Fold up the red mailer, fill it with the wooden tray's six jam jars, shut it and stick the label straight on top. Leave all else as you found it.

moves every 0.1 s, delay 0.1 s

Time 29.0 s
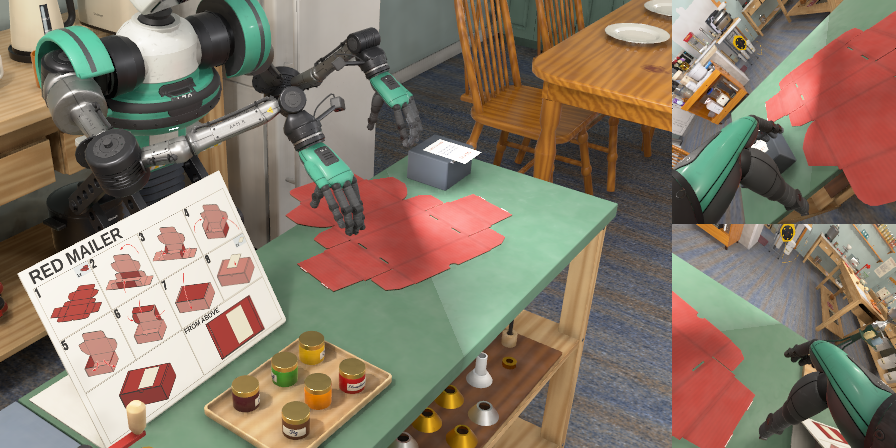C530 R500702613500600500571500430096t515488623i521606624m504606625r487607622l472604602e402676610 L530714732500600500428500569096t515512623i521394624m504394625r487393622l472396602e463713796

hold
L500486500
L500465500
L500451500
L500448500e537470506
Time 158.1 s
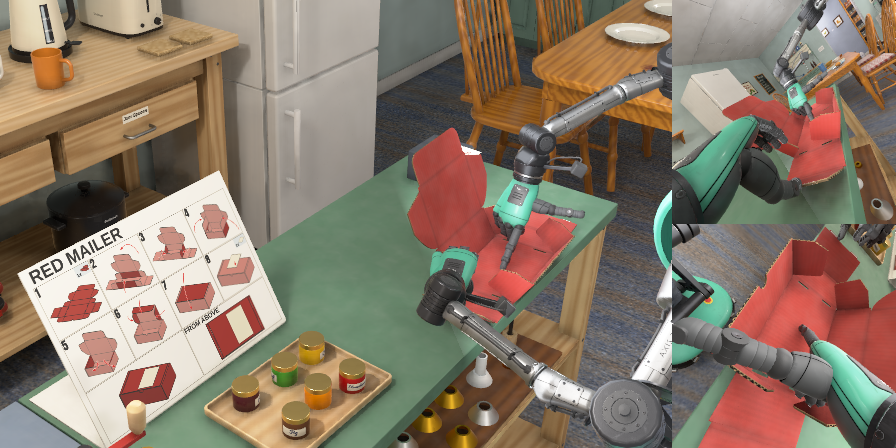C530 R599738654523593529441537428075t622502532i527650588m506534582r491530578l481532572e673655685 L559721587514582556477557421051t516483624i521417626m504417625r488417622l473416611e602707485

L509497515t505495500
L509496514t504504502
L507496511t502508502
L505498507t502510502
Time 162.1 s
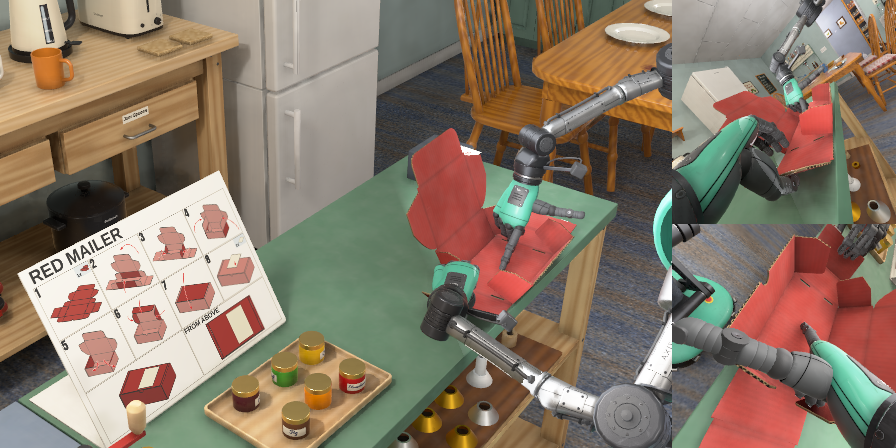C530 R599739655524593529441538428077t622501532i528653583m506534582r491530578l481532572e673655684 L560730589516581557479559422042t515482624i521425625m504425625r488424622l473422609e605711487

Ri498492512 L502490505503500499500
L503491505503501499500
L504492507503504499500
L505494508504506498500
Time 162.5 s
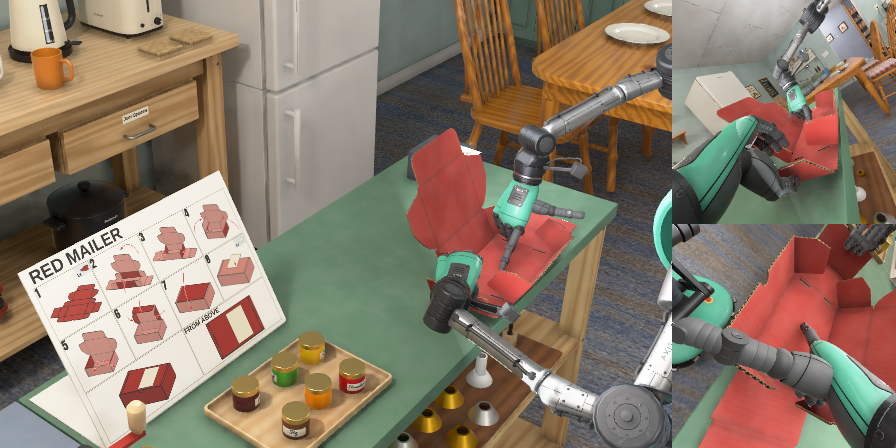C530 R599739654524593529441537428076t622501532i528652584m506534582r491530578l481532572e673655684 L562725591518578560478562425043t515483624i521425625m504425625r488424622l473422609e605712488

R501510500i499492511 L505495509505507498500t501498500
L506497509505507498500
L506499511505506497500t501497500e497504510
L507502512505505497500
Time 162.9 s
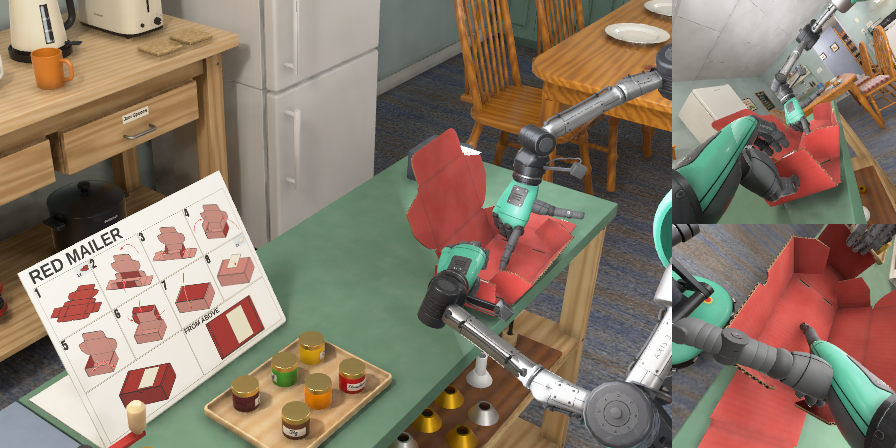C530 R599739654523593529441537428076t622501532i528652585m506534582r491530578l481532572e673655684 L565723595526573563473568432043t514483624i521425625m504425625r488424622l473422609e603714493

L507502512505504497500t501496500
Ri498493510 L507504511505504497500
Ri498494509 L507505511506503497500t502495500
L506508510506502497500t502495500
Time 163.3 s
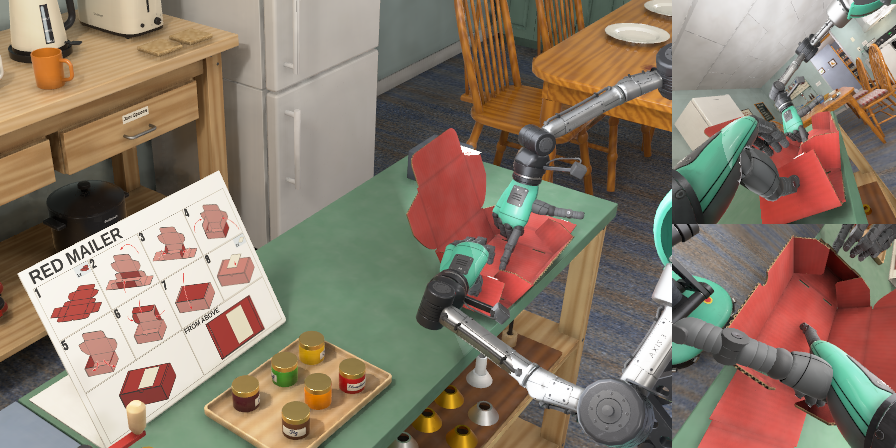C530 R599739654523593529441537428076t622501532i528652584m506534582r491530578l481532572e673655684 L568724599532567567471574439042t515482625i521425625m504425625r488424622l473422609e603717498

Ri497495508 L505509509505502497500
L503507507504502497500t501498500
hold
Lt500501500
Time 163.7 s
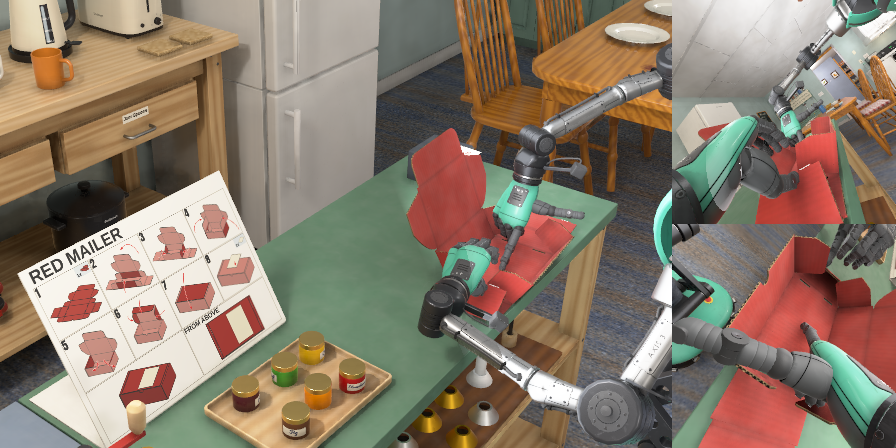C530 R599739655524593529441537428077t622501532i528652583m506534582r491530578l481532572e673655684 L570726602536562570472579445039t516478624i521425625m504425625r488424622l473422609e604720502

L499501501
Ri498494510 Lt500502500
Ri498493510 Lt500502500
R501510499i498492511 Lt500502500
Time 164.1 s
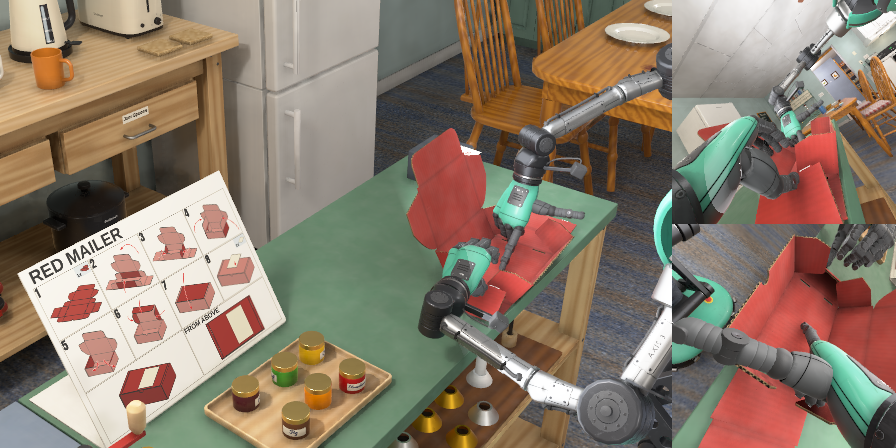C530 R599739655524593529441537428077t622501532i528653583m506534582r491530578l481532572e673655684 L571726602536562570472578445040t516480624i521425625m504425625r488424622l473422609e604720502

Ri498492511 Lt500502500
hold
Ri499495508 Lt499502500
Ri499496506 L498501499499500501500t499497500i500503500m500503500r500504500l500504500
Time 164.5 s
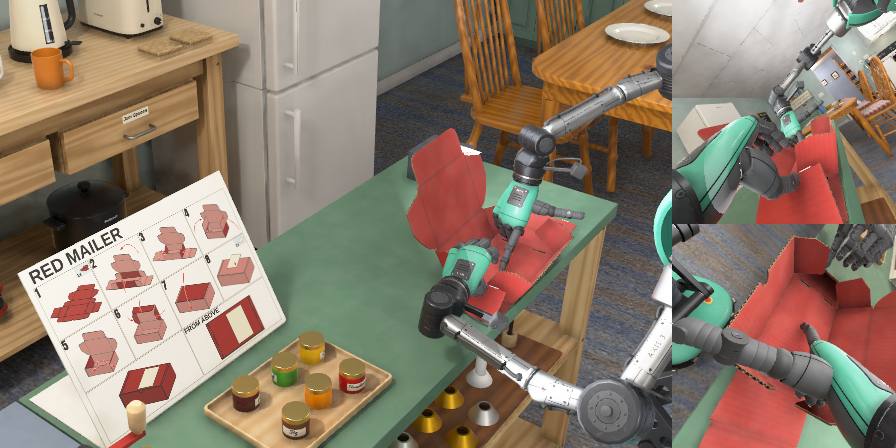C530 R599739654523593529441537428076t622501532i528652583m506534582r491530578l481532572e673656684 L571726602536562570472578444041t515481624i521425625m504425625r488424622l473423609e604720502

Ri500497505 L496500497494501503500t500496500i500504500m500504500r500505500l500505500
L495498495490501505500t500496500i500504500m500504500r500505500l500505500
Ri500497505 L494498494488501507500t500496500i500504500m500504500r500505500l500504500
L495498493488501507500i500504500m500504500l500503500
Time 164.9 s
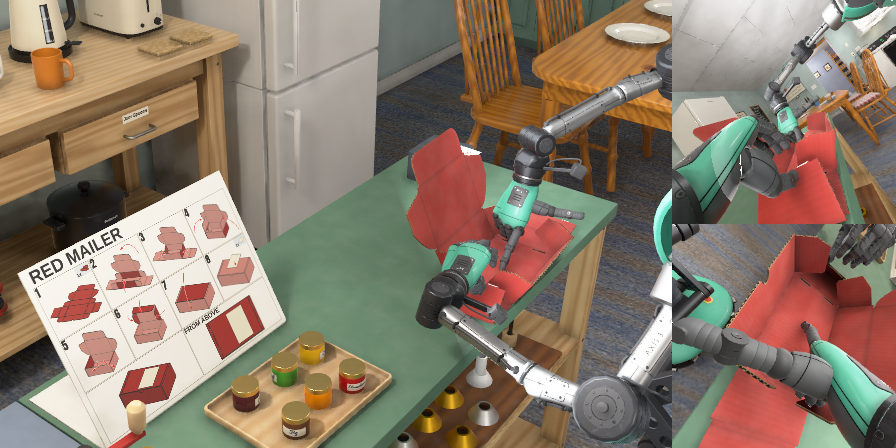C530 R599740655524593529441537428077t622501532i529653581m506534582r491530578l481532572e673656684 L569726600531574559466567434029t515474624i521431625m504430625r488431622l473429609e601716499

Ri499497505 L495498494487501507500t500496499i500502500m500501500
R501509498i498498505 L495499494486502507500t501487497i500507499m500503500
L495500494486502508500t502480494i500510497m500505498
R501509499i498498505 L495502494485502508500t501485496i500508498m500505499
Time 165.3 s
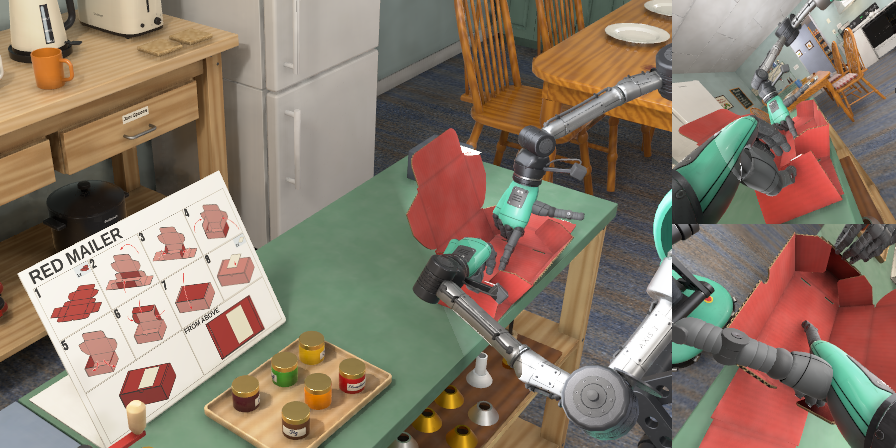C530 R599740655524593529441538428078t622501532i528656577m506534582r491530578l481532572e672656684 L567726597525586544458550424013t516463622i521438624m504434624r488432622l473430609e594709496

Ri498495510 L495502494485501509500t499512503i500495502m500499501
R501509499i499493512 L494503494484501510500t498520505
L495503494484502510500t498521505i500493502
R501509499i500493512 L495503495486501508500t499513502i500498500
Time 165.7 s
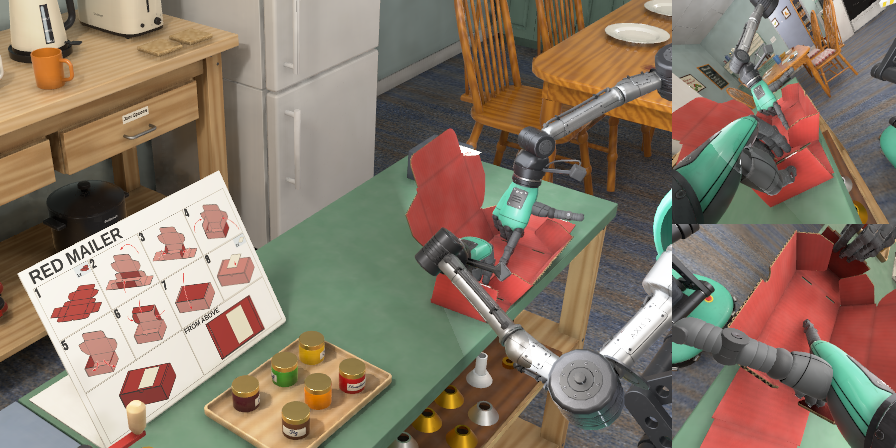C530 R599740654524593529441538428078t622501532i528656577m506534582r491530578l481532572e672656684 L565727593513597522451525416028t515476625i521433626m504433625r488433622l473430609e588703496

R502510499i501493512 L496502497492501504500t501500500
Lt501495499
L499500500500500500500t501493499
Lt500495499
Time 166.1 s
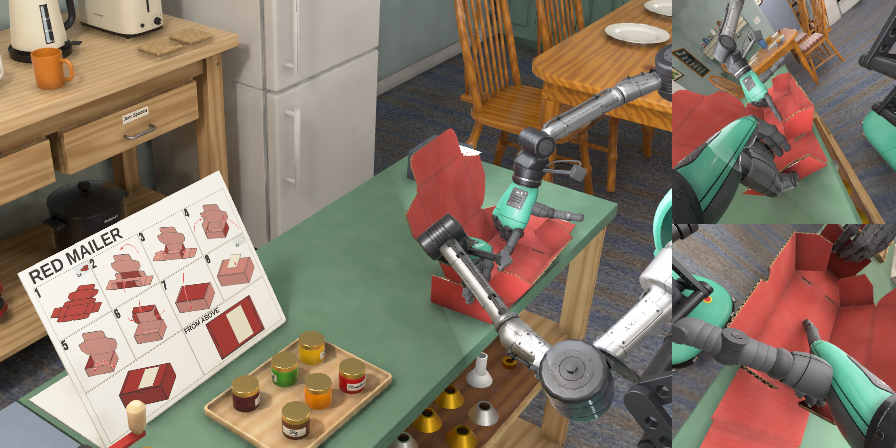C530 R599740654524593529441537428078t622501532i529655577m506534582r491530578l481532572e673656684 L564727592509599514450517415028t515476625i521433625m504433625r488433622l473430609e587701497

R502510499 Lt500496499
L500501501
hold
Lt500498500
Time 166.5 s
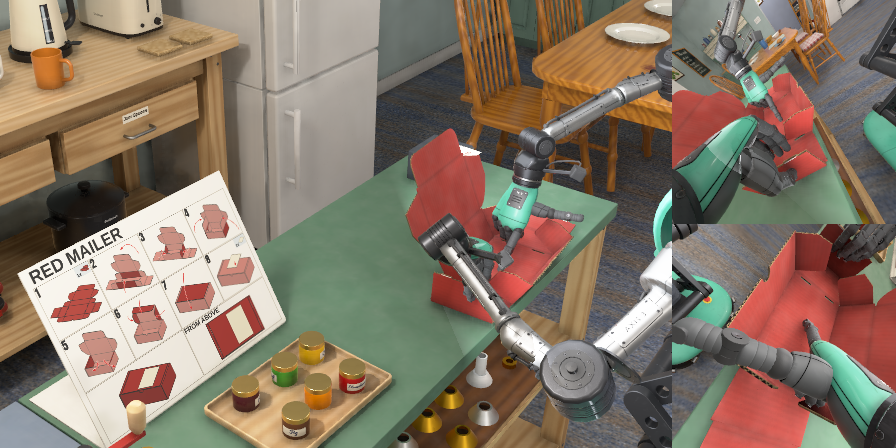C530 R599741655523593528441537428078t622501532i529656576m506534582r491530578l481532572e673656684 L565727592509599515450517415026t515473624i521433625m504433625r488433622l473430609e587701497

Ri499493512
Lt500501500i500503500m500503500r500503500l500503500
Ri498493512 L498501499i500505500m500505500r500505500l500505500
Ri498494510 L497501498i500505500m500505500r500505500l500505500
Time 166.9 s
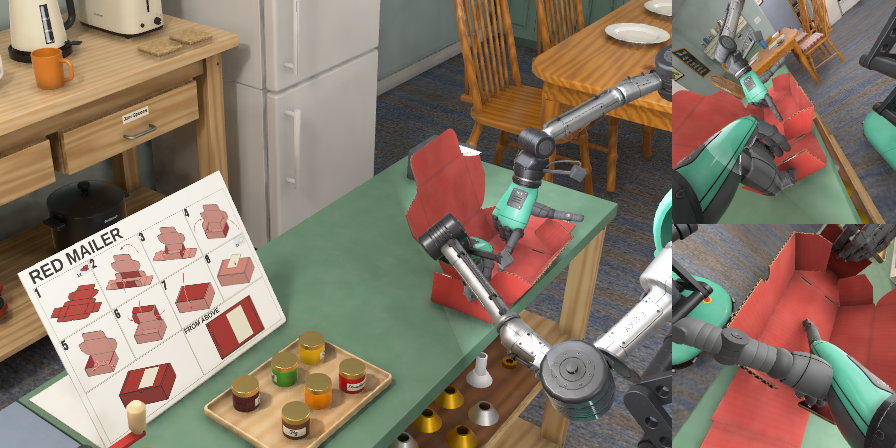C530 R599741654523593528441537428078t622501532i528655576m506534582r491530578l481532572e673656684 L564727592509598515450517415023t515474624i521436626m504436625r488436622l472434609e587701496

Ri498495509 L497501498i500506500m500505500r500505500l500505500
R502510500i499497507 L498501498i500506500m500505500r500505500l500505500
Ri500498506 L497501498i500506500m500505500r500505500l500505500
Ri500498506 L497501498i500506500m500505500r500506500l500505500
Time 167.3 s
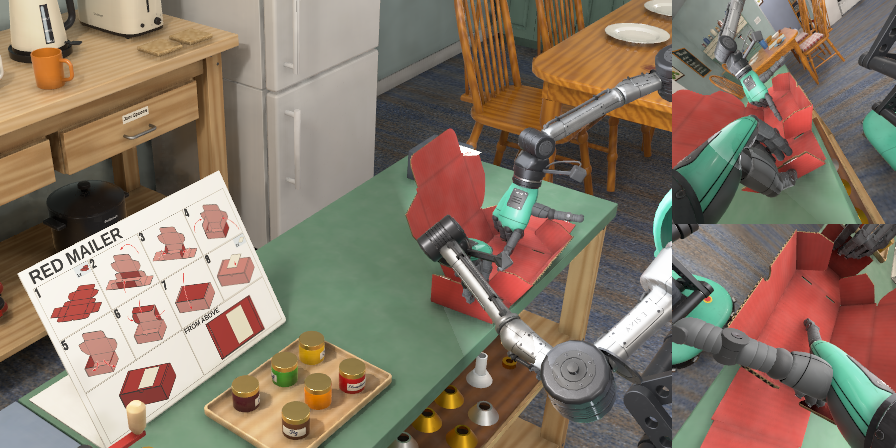C530 R599741655524593529441538428079t622501532i528658571m506534582r491530578l481532572e673656684 L564728591509598515450517415017t515474624i521443626m504442626r488442622l472440609e587701496

Ri501496509 L497501498i500506500m500505500r500505500l500505500
R501508499i501494513 L498501497i500506500m500505500r500506500l500505500
R502509499i501494513 L498501497t500498500i500502499m500501499l500505500
L498500498t501492499i500504498m500501499
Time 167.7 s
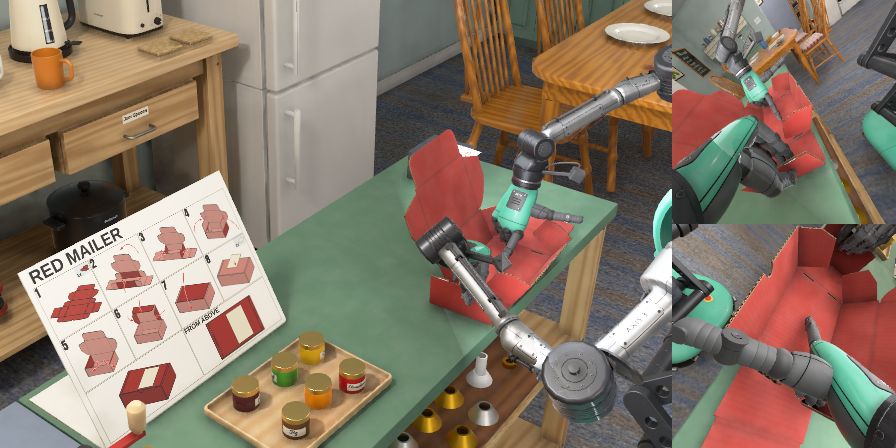C530 R599742655524593529441538429080t622501532i529658569m506534582r491530578l481532572e672656684 L563728590509598515450517415010t515474624i521449625m505447625r488449622l472446609e587701495

L499495502497500502500t501487498i500506498m500502499
L501490505493500504500t500498500i500499500m500499500r500501500l501502500
L503487506491500505500t500496499i499500500m499500500r500503500l500503500
L504487507491500506500t501493498i499503498m500501499
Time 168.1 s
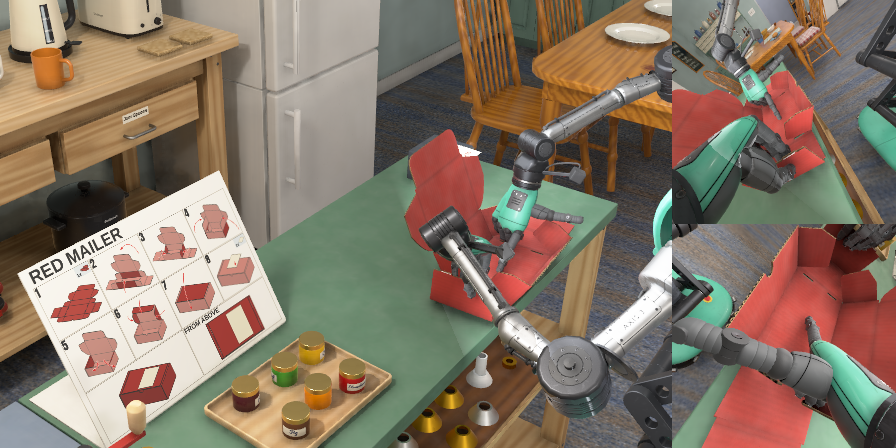C530 R599742655524593529441537429080t622501532i529658569m506534582r491530578l481532572e672657684 L564724591505600506450508414004t515468624i521451625m504447625r488450622l472448609e584699498

L505488509490500506500t501488497i500505498m500503499l500502500
Ri500494513 L505488511490500506500r500503498
L507488513489500507500t501489497i500506498m500502499r500504498l501501500
L508488514489500507500i499507498m500502500
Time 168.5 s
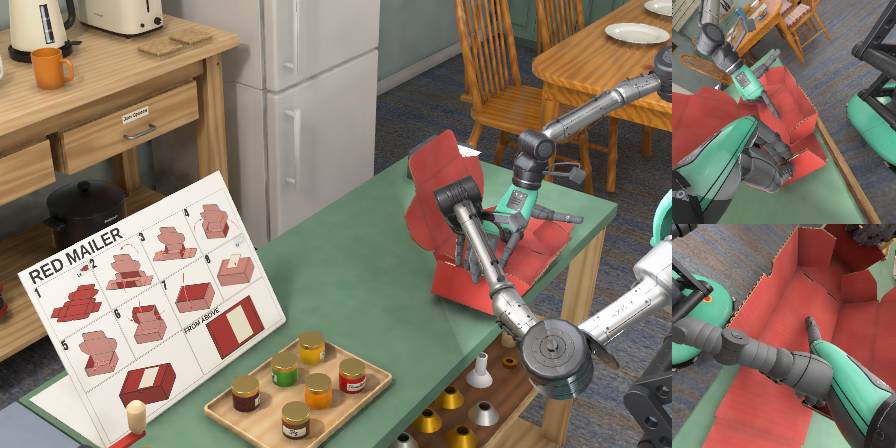C530 R599742655524593529441537429080t622501532i529658569m506534582r491530578l481532572e672657684 L567719595494599489450487414000t515465623i521452624m504450624r487450622l473451609e579697506

R502508499 L509490516490500506500t501489497m500502500l500501500
Ri500494513 L509492516492500505500m500502500
L505495510495500504500t501487496i499507497m500502499r501504498
L501498504
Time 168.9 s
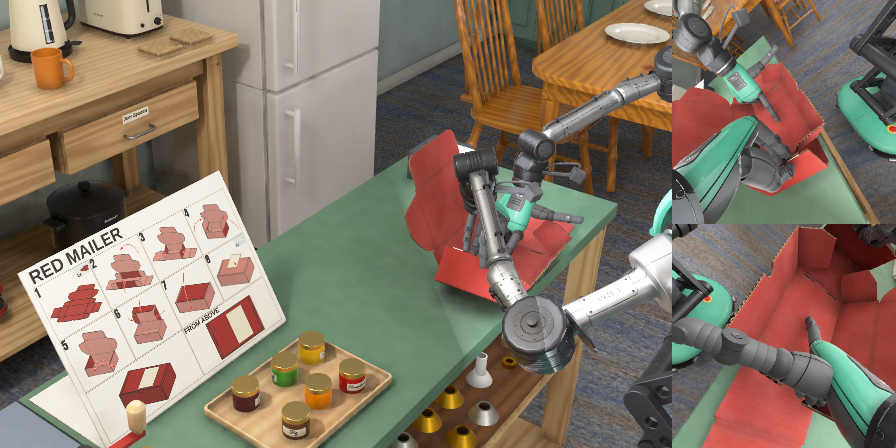C530 R599742655524593529441537429080t622501532i529658569m506534582r491530578l481532572e672657684 L570716600488597479451475416000t515466624i521452625m504450624r487451622l472451609e575696517

hold
hold
L501499504498500501500
L504497508495500502500
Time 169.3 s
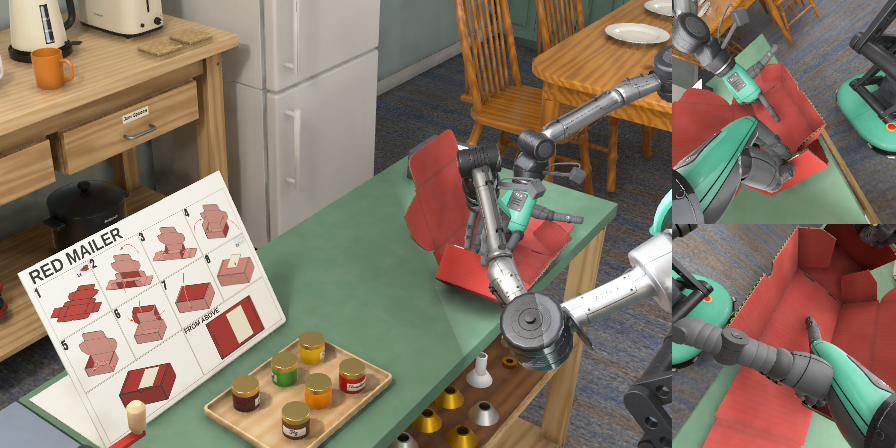C530 R599742655524593529441537429079t622501532i529658569m506534582r491530578l481532572e672657684 L570715601487597478451474417000t515466624i520452625m504451624r487451622l472451609e575695518

L505496510494499503500
L505497510495499504500
L502498506497500502500
Ri501494513
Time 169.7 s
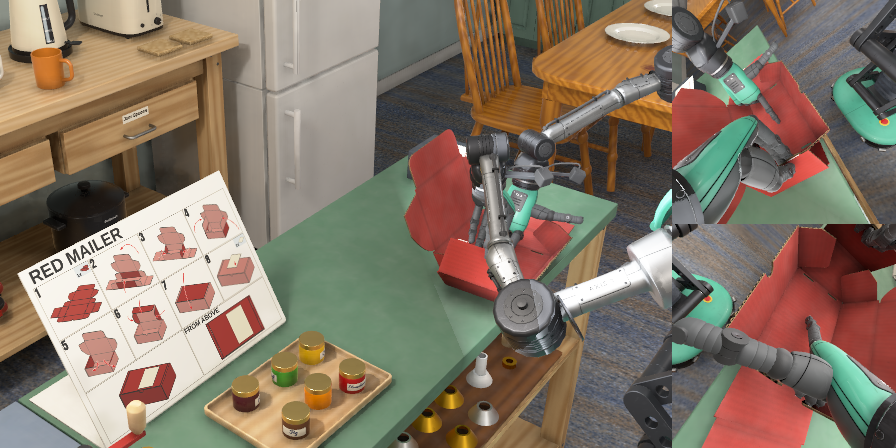C530 R599742655524593529441537429080t622501532i529658569m506534582r491530578l481532572e672657684 L572714604483594470453466419000t515466624i520452625m504451624r487451622l473451609e574694525

L499500501500500500500
L499500501
Lt500490497i500505498r501503499
L497501498503500498500t500497499i500502499m500501500r500501500
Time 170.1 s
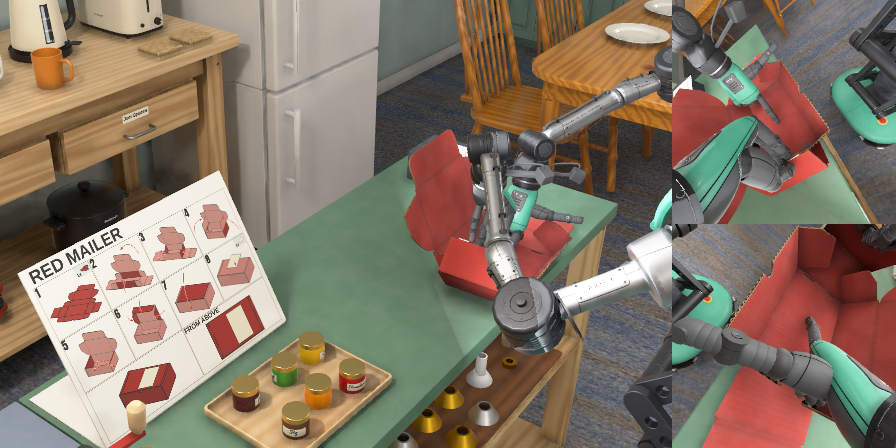C530 R599742655524593529441537429079t622501532i529658569m506534582r491530578l481532572e672657684 L572714604483594470453466419000t515466624i520452625m504451624r487451622l473451609e574694525

L494502494507500496500t500501500i500499500m500499500r500499500
L493502492508499495500t500501500i500499500m500498500r500499500l500498500
L493502492508499495500t500501500i500498500m500497500r500497500l500497500
L493500492509500494500t500502500i500497500m500497500l500496500
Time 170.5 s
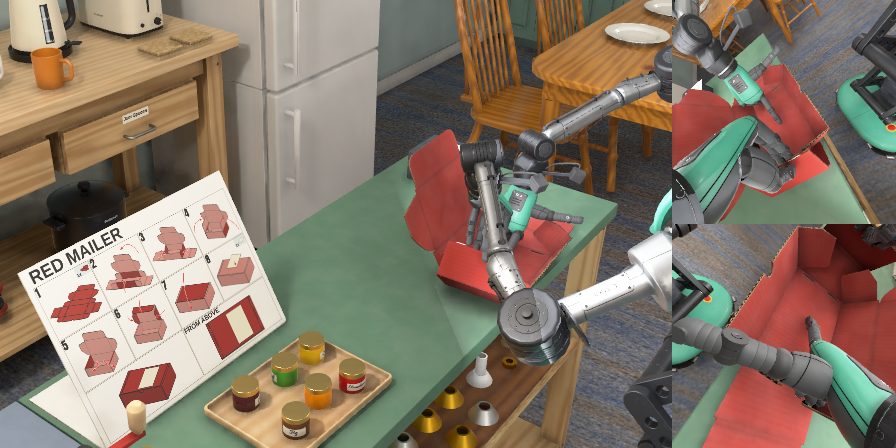C530 R599742655524593529441538429079t622501532i529658569m506534582r491530578l481532572e672657684 L570714601489597480452477415003t515468624i521451625m504449624r487449623l473450609e575696518

L493498490510500494500t500505499i500492500m500493500r500493500l498493500
L492495488512499493500t500512500i500484501m500488500r500486499l499483500
Ri500494512 L490491487513498491500t500515500i500481501m500484501r500481500l499482500e507498471
L488490485514498491500t500517500i500480500m500482501r501482499l500479500e509498470
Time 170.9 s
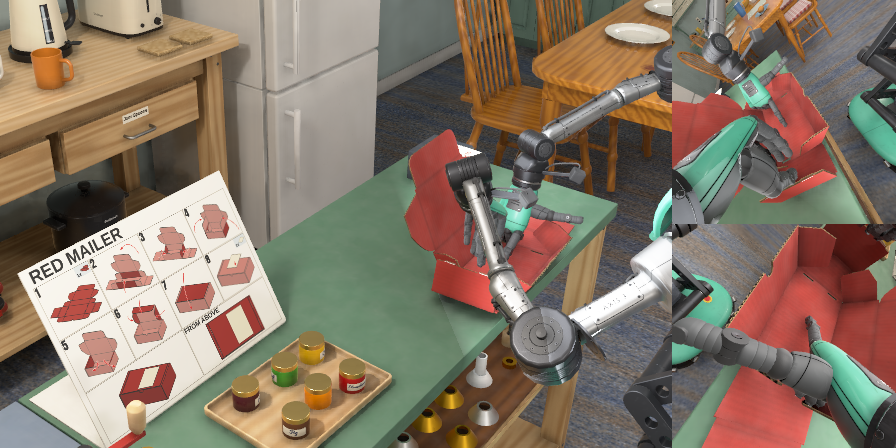C530 R599742655524593529441537429079t622501532i529658569m506534582r491530578l481532572e672657684 L568712597499600498451498413028t515479624i521436625m504436624r487435622l472434609e578696507

Ri500495511 L487491483515497491500t500510500i500485500m500485501l501487500
Ri500497508 L486497481516496491500t500503500m500490500r500491499l501490500
Ri500498506 L484502479516496491500t500498500
Ri500498506 L483507477515496492500r500497500
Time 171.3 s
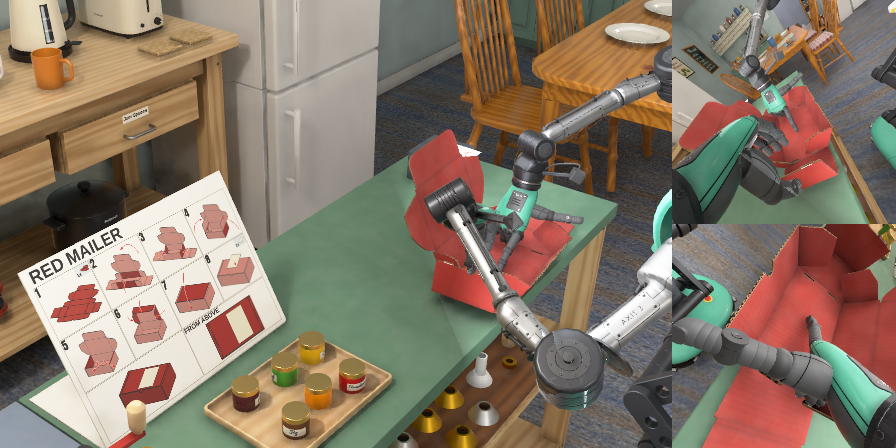C530 R599742655524593529441538429080t622501532i529659567m506534582r491530578l481532572e672657684 L563710590510597522457524413051t515487624i521421625m504421625r487421621l472419610e585697493

Ri501498506 L483511477515496492500
Ri501498506 L485515478515495492500
L486518481515494493500
Ri502498508 L489524485515493493500
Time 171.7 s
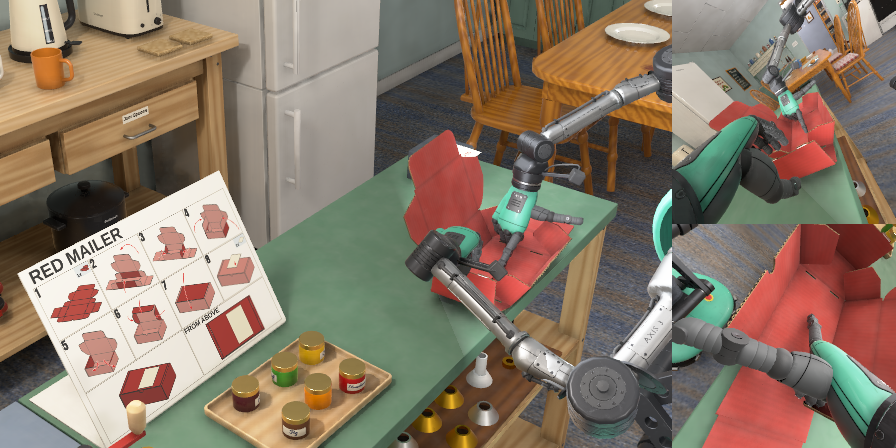C530 R599742655525592530441539429080t622501532i529660563m506534582r491530578l481532572e672657684 L556716581518586547469551420050t515486624i521421625m504421625r488420621l473418610e596702486

L492530489515493494500
Ri502496512 L496533494514493495500
Ri501496513 L498531498512493495500
Ri500496513 L502525502511495496500
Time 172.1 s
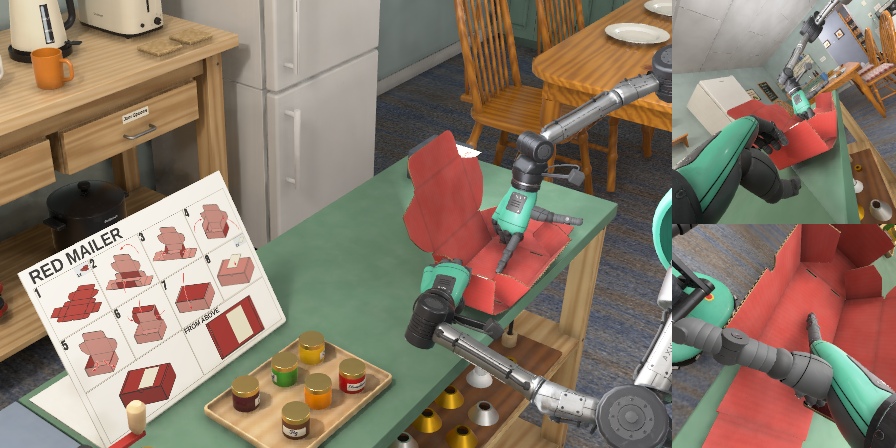C530 R599742655525592530441539429081t622501532i530661562m506534582r491530578l481532572e671657684 L555727579518575564480567428050t515486624i521421625m504421625r488420621l473418610e608713488

Ri500496513 L504518505509497497500
Ri499496513 L503509505505498498500
Ri499496513
Ri498496513
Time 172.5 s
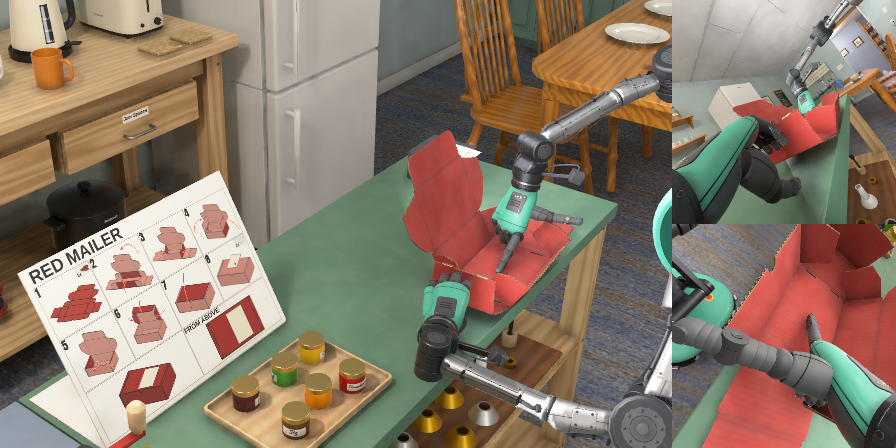C530 R599742654525592530441539429080t622501532i529660564m506534582r491530578l481532572e672656684 L556732580518568571484573434050t515486624i521421625m504421625r488420621l473418610e612717490

Ri498496513
Ri499495513
hold
Ri500495513 L503501505501502500500
Ri501495513 L509501513502505499500e496501505
L513501519503506499500
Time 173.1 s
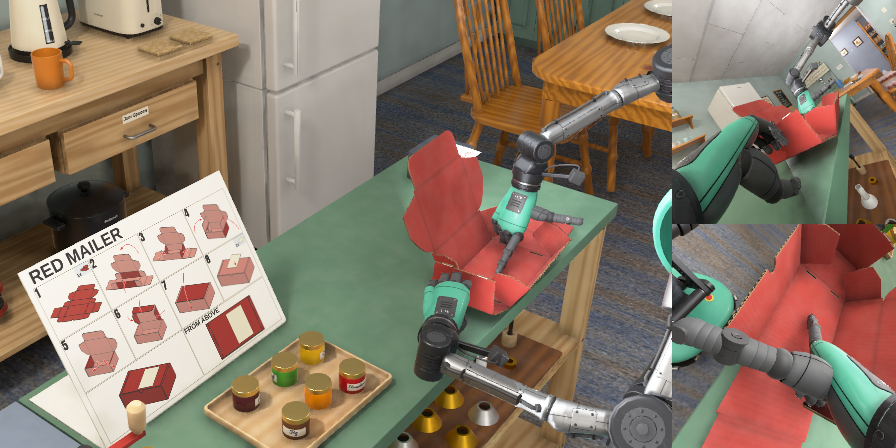C530 R599742654525592530442539429080t622501532i529660564m506534582r491530578l481532572e671657684 L557732582519568571483574435050t515486624i521421625m504421625r488420621l473418610e611718492

Ri502495513 L514500521503507499500
L515500520504509498500i501500500
L513498519507511497500
L513497518507513497500
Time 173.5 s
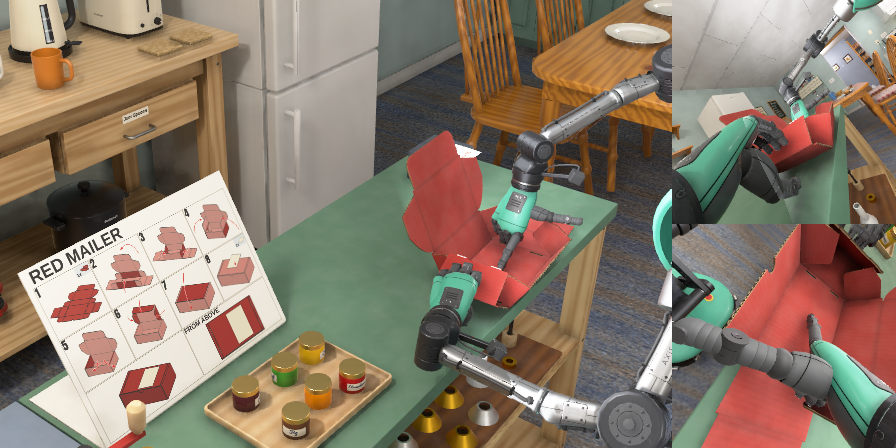C530 R599742654525592530441539429080t622501532i530660564m506534582r491530578l481532572e671656684 L563731591531561573477579444051t515486624i521419625m504420624r488420621l473418610e608720498

Ri500495513 L511492516505512497500i501502500
L509489513503508497500m501501501
Ri499495513 L506487510503504498500i500501500
Ri498495513 L505487509503501498500m500501501
